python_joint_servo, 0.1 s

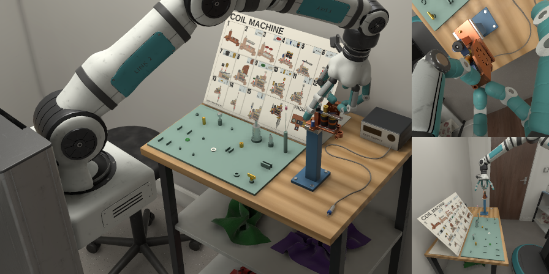R joints 19 50 67 10 71 61, 682 -171 253, -7 20 -98, 10 -97 -21, 13, tips 0 -14 133, 89 -29 145, 8 12 133, -9 12 133, -89 -29 145. Torso joints 789. Base. Camera -444 -944 1162, 54 60 -59, 71 -70 -6
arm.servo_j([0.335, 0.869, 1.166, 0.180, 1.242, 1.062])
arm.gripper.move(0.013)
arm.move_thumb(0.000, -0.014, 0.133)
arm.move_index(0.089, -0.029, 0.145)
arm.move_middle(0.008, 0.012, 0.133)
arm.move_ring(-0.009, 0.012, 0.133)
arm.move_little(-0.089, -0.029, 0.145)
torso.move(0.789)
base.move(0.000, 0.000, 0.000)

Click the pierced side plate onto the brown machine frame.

arm.servo_j([0.336, 0.874, 1.163, 0.180, 1.240, 1.061])
arm.gripper.move(0.000)
arm.move_thumb(0.000, -0.007, 0.127)
arm.move_middle(0.010, 0.007, 0.131)
arm.move_ring(-0.010, 0.008, 0.131)
